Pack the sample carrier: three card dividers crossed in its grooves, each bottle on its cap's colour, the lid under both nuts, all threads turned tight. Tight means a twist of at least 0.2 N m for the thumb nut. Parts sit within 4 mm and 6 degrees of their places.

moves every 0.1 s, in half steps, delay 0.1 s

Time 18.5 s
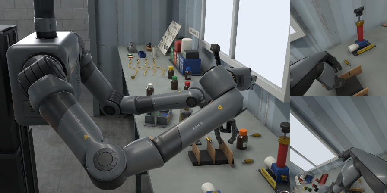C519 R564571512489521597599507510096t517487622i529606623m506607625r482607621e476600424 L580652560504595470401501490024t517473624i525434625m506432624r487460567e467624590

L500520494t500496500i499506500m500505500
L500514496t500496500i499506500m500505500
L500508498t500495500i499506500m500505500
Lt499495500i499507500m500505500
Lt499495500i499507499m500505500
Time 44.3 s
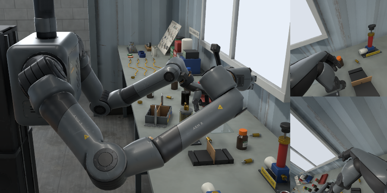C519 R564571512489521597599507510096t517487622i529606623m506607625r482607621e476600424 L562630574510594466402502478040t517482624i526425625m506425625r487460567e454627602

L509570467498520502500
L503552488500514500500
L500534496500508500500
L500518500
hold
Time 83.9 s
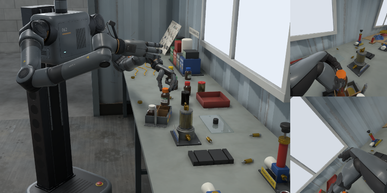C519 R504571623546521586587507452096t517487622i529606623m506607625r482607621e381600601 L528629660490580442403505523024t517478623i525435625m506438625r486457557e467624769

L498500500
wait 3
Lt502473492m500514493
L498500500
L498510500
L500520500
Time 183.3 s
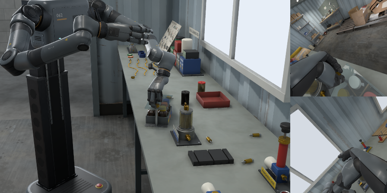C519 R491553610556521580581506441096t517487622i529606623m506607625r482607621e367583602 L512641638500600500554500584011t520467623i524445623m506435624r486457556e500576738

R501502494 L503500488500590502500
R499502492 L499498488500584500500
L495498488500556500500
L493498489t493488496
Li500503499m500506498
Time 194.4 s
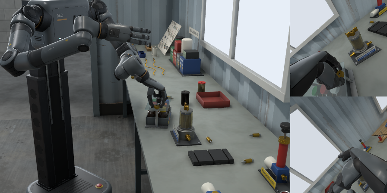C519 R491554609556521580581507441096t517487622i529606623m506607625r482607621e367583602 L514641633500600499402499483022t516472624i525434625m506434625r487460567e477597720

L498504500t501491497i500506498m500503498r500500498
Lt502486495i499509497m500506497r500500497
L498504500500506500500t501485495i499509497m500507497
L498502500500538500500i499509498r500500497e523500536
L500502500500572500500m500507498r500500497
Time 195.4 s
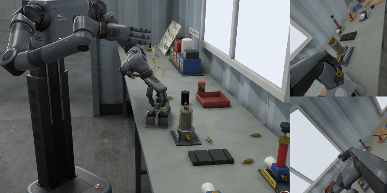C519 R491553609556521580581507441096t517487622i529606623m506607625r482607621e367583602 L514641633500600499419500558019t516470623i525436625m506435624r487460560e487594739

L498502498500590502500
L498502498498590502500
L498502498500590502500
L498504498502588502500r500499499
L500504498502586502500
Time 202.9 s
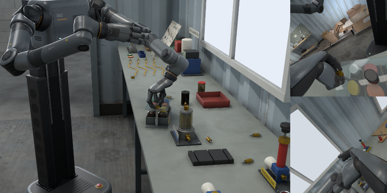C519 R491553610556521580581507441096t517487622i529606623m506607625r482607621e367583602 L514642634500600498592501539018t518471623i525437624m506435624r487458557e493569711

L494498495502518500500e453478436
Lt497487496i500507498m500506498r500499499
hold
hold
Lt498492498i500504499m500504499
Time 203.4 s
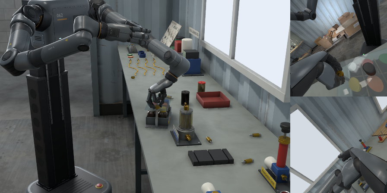C519 R491553610556521580581507441096t517487622i529606623m506607625r482607621e367583602 L514642634500600499597501524018t518470623i525437624m506435624r486457556e484565698

L494496495t501499500i500501500m500501500
Lt501501500i500499500m500499500r500501501
L496496494500496500500t500501500i500498500m500498500e515508517
L498496496500482500500t499501500i500497500m500497500e543522555
R500500502 L498496502502468502500t499501500i500497500m500497500
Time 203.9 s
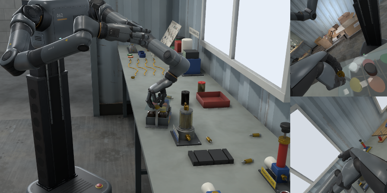C519 R491553609556521580581507441096t517487622i529606623m506607625r482607621e367582602 L514641633500600498597500525023t520474624i525435625m506434624r487458557e486566700

L496498504500462502500t499502499i501493500m500496500r500501503
L498498502500462500500t499503499i501495500r500501505
L498498502500462500500t498503499r500501505e527512560
L498498500500454500500t498502500m500499500r500501506
L500500500500432500500r500501505
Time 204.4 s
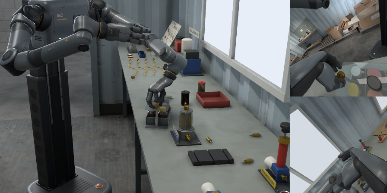C519 R491553609556521580581507441096t517487622i529606623m506607625r482607621e367583602 L514640633500600500583501556032t518478623i526429625m506429624r487459561e496572720

L502502500500412500500r500500504
L500500502498408500500
L496500500498414500500t500499500
L496500498498416500500e494524551
L498500496498414498500
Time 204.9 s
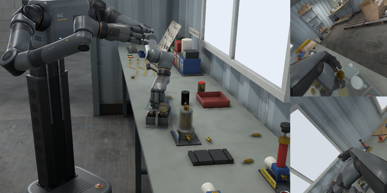C519 R491553610556521580581507441096t517487622i529606623m506607625r482607621e367583602 L514640634499600500522500597033t517479623i526429625m506429624r487460566e501575741

L498500494498412498500
L500500496500406498500
R500500500 L502500498500396498500
L504500498500386498500
L504500498502382498500
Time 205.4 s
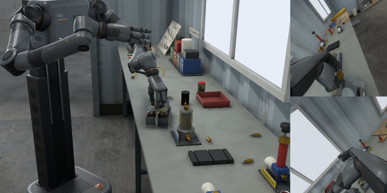C519 R491553610556521580581507441096t517487622i529606623m506607625r482607621e367583602 L514640633498600499440500580033t517478623i526429625m506429624r487460567e492589744

L502500498502382498500e446528408
L502500500502384498500
L502500502502406498500
L498500502504450498500
hold
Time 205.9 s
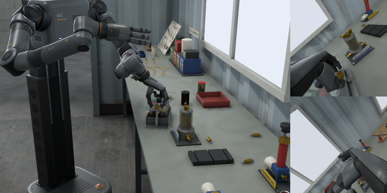C519 R491554609556521580581507441096t517487622i529606623m506607625r482607621e367583602 L514641633499600497401499490033t517478623i526429625m506429624r487460567e478597722

hold
hold
hold
Lt500498500i500502500m500502500
L500502500t500496500i500505500m500504500
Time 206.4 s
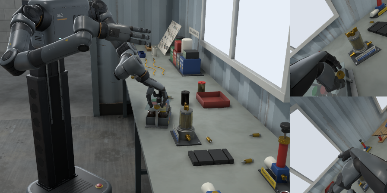C519 R491553609556521580581507441096t517487622i529606623m506607625r482607621e367583602 L514641633500600499401500483033t517478623i526429625m506429624r487460567e477596720

L500502500m500504500
L500502500t500496500i500505500m500504500
L500502500t500497500i500505500m500504500
L500504500t500497500i500505500m500504500
Lt500501500i500501500m500499500
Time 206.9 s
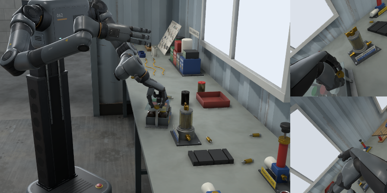C519 R491553609556521580581507441096t517487622i529606623m506607625r482607621e367583602 L514641633500600499401500483022t517473623i525435625m506434624r487460567e477596720

L498502500500506500500t501495499i500502499m500502499r500500499
L498502500500536502500t501489497i500505498m500504498r500500497e523502536
L498500500500568502500t501485496i499508497m500507497
R500498502 L498498500500584500500r500500497
L498498502498586500500i499508498m500508498r500500497
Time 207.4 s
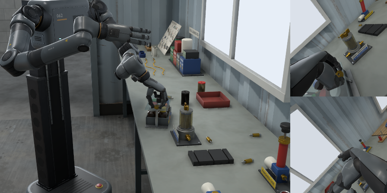C519 R491554609556521580581507441096t517487622i529606623m506607625r482607621e367583602 L514642633499600500400499509019t517471623i525436624m506434624r487459564e481597727

L500498500498586500500e542476569
L500500500500586500500r500500497
L500500500500586502500r500500497
L500500500500586502500
L500500500498586502500r500499497
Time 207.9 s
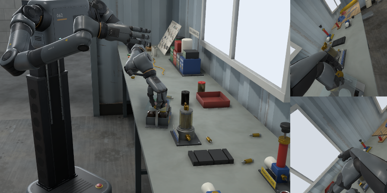C519 R491553609556521580581507441096t517487622i529606623m506607625r482607621e367583602 L514642633500600500439500579018t517471623i525437624m506435624r487459560e491590743

L500500500498586502500
L500500500500584502500
L502500500500582500500
L502500500500584500500t501486496r500499499
L502500498502584500500
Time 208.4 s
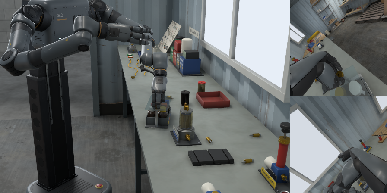C519 R491553609556521580581507441096t517487622i529606623m506607625r482607621e367583602 L514641634500600499514501599018t517472623i525438624m506436624r487458557e501576743

L502500498502586502500
L502500498500588502500
L500500498500584502500
L500500496502578500500
L498500496502556500500t497486496m500504498
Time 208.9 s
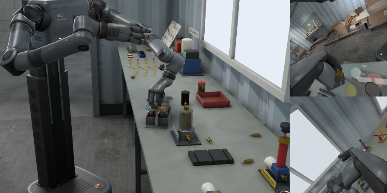C519 R491553610556521580581507441096t517487622i529606623m506607625r482607621e367583602 L514641634499600498581501559019t519472623i525437624m506437624r486458556e497572722

L498498498502526500500
L498498498502508500500
hold
hold
Lt498494498i500504499m500502499
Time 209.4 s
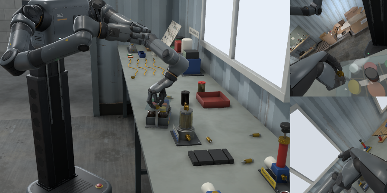C519 R491553610556521580581507441096t517487622i529606623m506607625r482607621e367583602 L514642634499600499593501537019t520472623i525436625m506437624r486458556e492569710

L496498496t501500500i500499500m500501500
L496496496t500501500m500499500
L498496498t500501500i500498500m500498500
L500496498500480500500t499501500i500498500m500497500
L498498498500448500500t499502500i500496500m500496500
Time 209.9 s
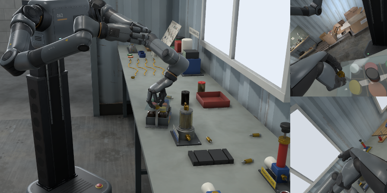C519 R491553609556521580581507441096t517487622i529606623m506607625r482607621e367583602 L514641633500600499592501539024t521475624i525435625m506436624r486458556e492569710

L500498504500430500500t497503500i501494500m500494500r500501504e542518601
L500498504500420500500t496503500r500501505
L500500502500414500500t497502500m500496501r500501505
L498502502500412500500t498500500r500501506
R500500498 L498504500500414500500r500501505e502518568
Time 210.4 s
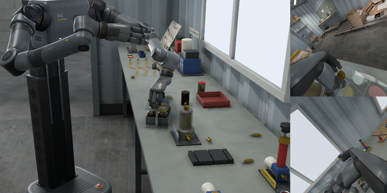C519 R491553609556521580581507441096t517487622i529606623m506607625r482607621e367583602 L514640633500600500545500589034t517479624i526429625m506429624r487459561e501573734

L498502500498416500500r500501504e488536551
L498500498498416500500t500499500r500500502
L500500498498410498500
L502502498500404498500r500500501
L502502498500396498500
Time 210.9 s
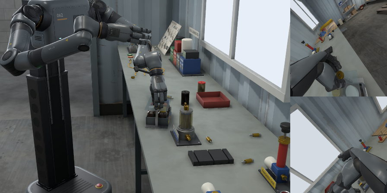C519 R491553609556521580581507441096t517487622i529606623m506607625r482607621e367583602 L514641634498600499465500594033t517478624i526428625m506428625r487460566e497582746

R498500498 L502502498500388498500
L502502500502382498500
L502500500502382498500e448530408
L502500500502382496500
L502502500504386498500e451494390
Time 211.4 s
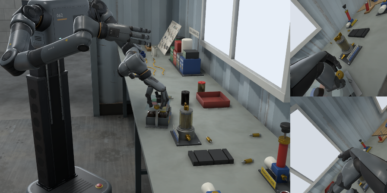C519 R491553609556521580581507441096t517487622i529606623m506607625r482607621e367583602 L514641633498600497401499516033t517478624i526428625m506428625r487460567e484596732

L500500502504418498500
L500498502504458498500
L500498504502484500500
L500500504502496500500
L500500504
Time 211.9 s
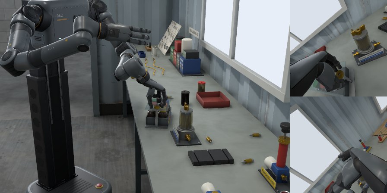C519 R491553609556521580581507441096t517487622i529606623m506607625r482607621e367583602 L514641633499600498406499465033t517478624i526428625m506428625r487460567e476595715

hold
R500500500 Lt500498500i500502500m500502500
R500500500 L500502498t500495500i500505500m500506500
Lt500495500
Lt500495500i500505500m500506500
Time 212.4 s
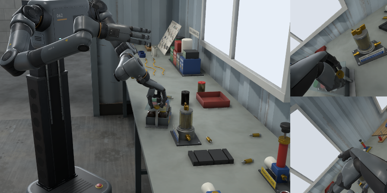C519 R491553609556521580581507441096t517487622i529606623m506607625r482607621e367583602 L514642633499600499406499465027t517475624i526431625m506432625r487460567e476595715

Lt500496500i500505500m500506500
Lt500496500i500503500m500501500
Lt501493498i500504499m500504498r500500499
Lt502482494i499509497m500509496r500500497
Lt503473489i499514495m500514493
Lr500500497
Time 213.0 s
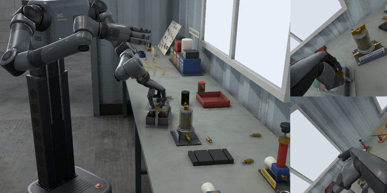C519 R491553609556521580581507441096t517487622i529606623m506607625r482607621e367583602 L514642633499600499406499465019t517471623i525435625m506436625r487460565e476594715

Lt503473490i499515495m500514494r500500497
Lr500500497
L500496502r500500497
hold
Lt504473490r500500497
hold
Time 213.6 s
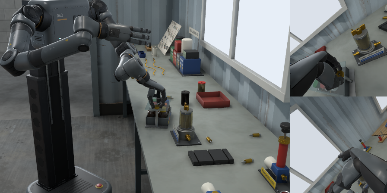C519 R491553609556521580581507441096t517487622i529606623m506607625r482607621e367583602 L514642633499600499406499465018t516470623i525435624m506436624r487460560e476595715

hold
Lr500499498
L500498500500502500500
L500498498500520500500
L500496500500540500500r500498499
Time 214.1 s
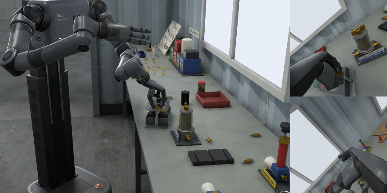C519 R491553609556521580581507441096t517487622i529606623m506607625r482607621e367583602 L514642633499600499405499468018t516470623i525435624m506436624r487459557e476595715

L500496500498548500500e530502548
L500498498498550500500
L500498496500550500500
L498498496500550500500
L498498494500552500500
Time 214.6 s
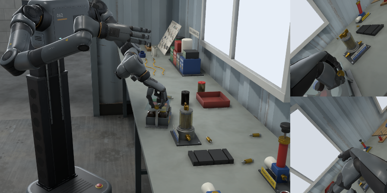C519 R491553610556521580581507442096t517487622i529606623m506607625r482607621e367583602 L514642634500600499401500511017t520470623i525435624m506438624r486457556e482595727

L500498494498548500500
R498500498 L498496494498530500500t498474490m500511495
hold
L497496492500504500500
Lt496474490m500510496
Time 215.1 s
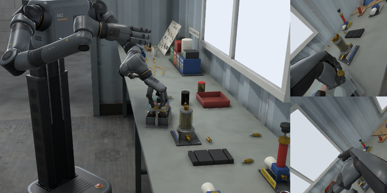C519 R491553610556521580581507441096t517487622i529606623m506607625r482607621e367583602 L515642634500600499407500537017t521470623i525435624m506439624r486457556e486594735

Lt497480493i499511497m500507497
Lt499493498i500504499m500503499
Lt500501500i500499500m500499500
L497494492t500501500i500499500
L497494492498496500500t500501500i500498500m500498500
R500500498 L498496494498462500500t500501500i500497500m500499499e487502467
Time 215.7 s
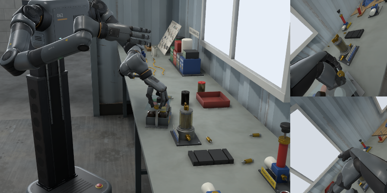C519 R491553609556521580581507441096t517487622i529606623m506607625r482607621e367583602 L515641633500600499407500538021t521473624i525434625m506436625r486457556e486594735

R500500502 L500498500500426500500t499505500i501494500m500494499r500501502
R500500502 L500500502500410500500t497508500i501494500m500491499r500501505
L498504500500412500500t497506500m500490499r500501505
L498502500502440500500t497503500m500495500r500501505
L498500502502470500500m500500501r500501505
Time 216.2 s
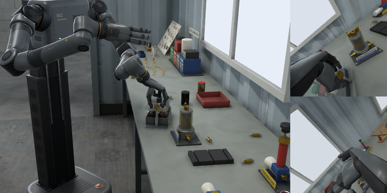C519 R491553609556521580581507441096t517487622i529606623m506607625r482607621e367583602 L514641633499600498404499473037t519480624i526427625m506426624r487458561e478595719

Lr500501505
Lt499500500
hold
hold
R500500498
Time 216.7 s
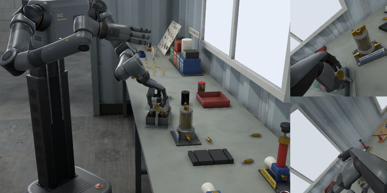C519 R491553610556521580581507441096t517487622i529606623m506607625r482607621e367583602 L514641633500600499406499465037t517480624i526427625m506427625r487459566e476595715

hold
L500502500
L500502498
R498500500
hold
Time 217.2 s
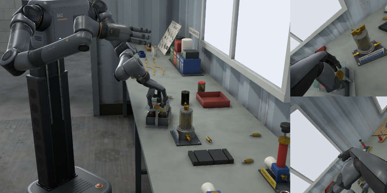C519 R491553609556521580581507441096t517487622i529606623m506607625r482607621e367583602 L515642633500600499406499465037t517480624i526427625m506427625r487459566e475594714

hold
hold
Lt500495500i500505500m500506500
L500502500
Lt500495500i500505500m500506500
Lt500496500i500505500m500506500
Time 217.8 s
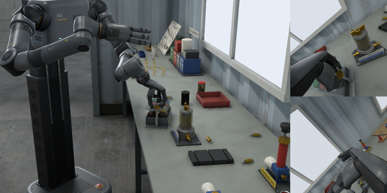C519 R491553609556521580581507441096t517487622i529606623m506607625r482607621e367583602 L514642633500600499406499465028t517476624i526431625m506432625r487459566e475594714

Lt500496500i500505500m500501500
Lt500496500i500505500
Lt500496500i500505500m500500499
Lt500495500i500501500
Lt501491498i500505499m500507498
Lt502481494i499511497m500512496r500500497
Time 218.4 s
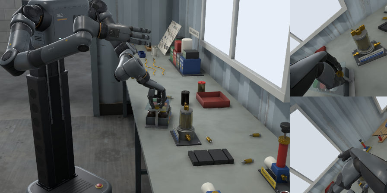C519 R491553609556521580581507441096t517487622i529606623m506607625r482607621e367583602 L514642633500600499406499465020t517471624i525435625m506433625r487459566e475594714

L500500502500502500500t503473489i499516494m500516494
L498500502500518500500e516502521
L498500502500534500500t502473489i499516494m500516493r500500497
R500498502 L498498502500540500500m500516494
L500498502500542500500m500515494r500500497
L500500500500544500500
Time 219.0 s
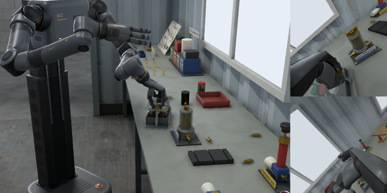C519 R491553609556521580581507441096t517487622i529606623m506607625r482607621e367583602 L514642633500600499401500485016t520469623i525436625m506436624r487459562e479595720

L498500500500544500500t497473489r500500497
L500500502500544502500
L500500502500540502500e523492538
L500500502500526500500t494474490r500499498
Li499510496m500516493
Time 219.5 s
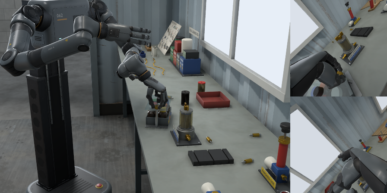C519 R491553609556521580581507441096t517487622i529606623m506607625r482607621e367583602 L514642632499600499403500525013t522467623i525441624m506435625r487459558e485595730

R500498504 Li500505498m500517492
Li500499501m500519492r500499499
hold
Lt496480491i500499501m500519491
L504498506t497489496m500511496
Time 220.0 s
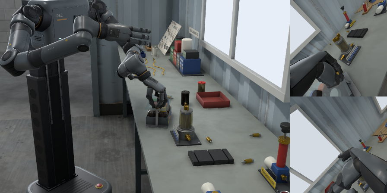C519 R491553609556521580581507441096t517487622i529606623m506607625r482607621e367583602 L514642632500600499404500529006t520463622i524448621m506434625r486458556e485594732

Lt500499500i500500499m500501500
L504496506t500501500i500500499m500499500
Lt500501500i500498500m500499500
L502496504500484500500t499501499i500497500m500498499
R498500500 L502498502500452500500t499502500i500496501
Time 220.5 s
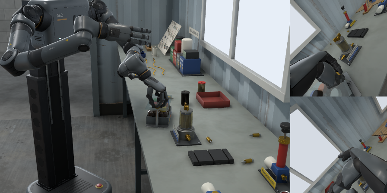C519 R491553609556521580581507441096t517487622i529606623m506607625r482607621e367583602 L514641633500600499404500528010t521466623i524448621m506432626r486458556e485594732

L502500500500430500500t498510500i501487502m500493499r500501504
R498500498 L500502500500422500500t498513501i502479504m500491499r500501505
L500504502500434500500t498511501i502476504m500492499r500500506e469492436
L500500500500460498500i501489502m500497500r500501506
L500498500500482498500t499502500i500498500m500503500r500501505
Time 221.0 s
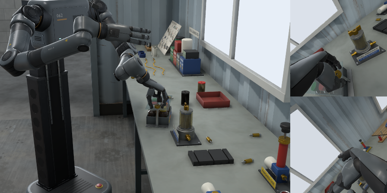C519 R491553609556521580581507441096t517487622i529606623m506607625r482607621e367583602 L514642633499600499405499470038t518478623i526425625m506422624r487458562e477595717

L498498502500494500500t499501500i500503500m500505500r500501504
Lm500504500
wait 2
L502500502t500502500i500498500m500499500
L502500504
L503500508
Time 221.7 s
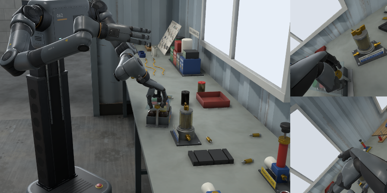C519 R491553609556521580581507441096t517487622i529606623m506607625r482607621e367583602 L514641633499600499406499465037t517480623i526427625m506426625r487459566e476594715

L503500510
L503500508
L502498506
R502500502
L500502502
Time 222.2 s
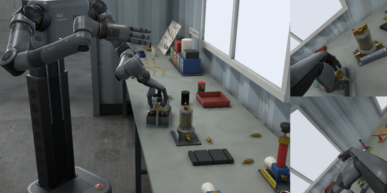C519 R491553609556521580581507441096t517487622i529606623m506607625r482607621e367583602 L515641635499600499406499465040t517481623i526425625m506425625r487459566e477595717

hold
hold
hold
Lt500495500i500505500m500505500
L500500498
Li500505500m500505500
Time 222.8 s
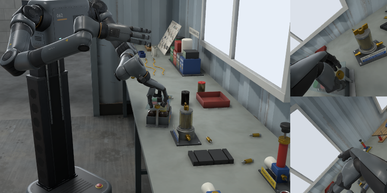C519 R491553609556521580581507441096t517487622i529606623m506607625r482607621e367583602 L515642635499600499406499465039t517481623i526426625m506426625r487459566e477595717

Lt500496500i500505500m500505500
Lt500497500i500505500m500505500
R498498500 L498500500t500497500i499505500m500505500
Lt500496500i499505500m500505500
Lt500496500i499505500m500500499
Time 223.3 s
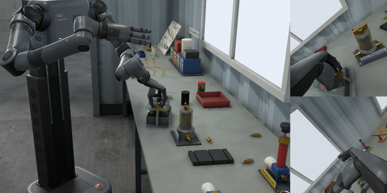C519 R491553609556521580581507441096t517487622i529606623m506607625r482607621e367583602 L515642635500600499406499465024t517475623i525434625m506433625r487459566e477595717

Lt500496500i500501499m500500499
L498500498t500499500i500503499m500503499
Lt501489497i499508498m500509498r500500498
L498500498500508500500t502481494i499512497m500512496r500500497
L498500498500526500500t502479493i499513496m500513495
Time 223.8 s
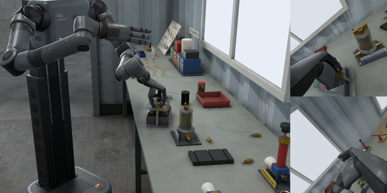C519 R491553609556521580581507441096t517487622i529606623m506607625r482607621e367583602 L515642635500600499406499466019t517471623i525437625m506435625r487459566e477595717

R498500500 L498500498500542500500t502477492i499514496m500513495r500500497
L498500498500550500500t502475490i499515494m500514494r500500497
L498500498500550500500t500475490e528498548
R500500498 L498500498500550500500r500500497
L498500500500550502500i499513495
